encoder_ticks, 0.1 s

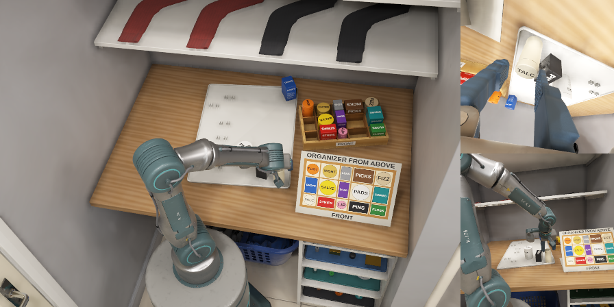R joints 44 -8 136 39 43 -86, 368 -178 93, 48 13 -87, -26 96 0, 50. Torso joints 12. Base. Camera -626 -467 1526, 56 25 -79, 29 -95 -9
2550,1953,3593,2492,2538,1066,50,12,0,0,2048

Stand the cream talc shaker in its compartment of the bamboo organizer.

2551,1957,3594,2494,2536,1062,36,12,0,0,2048
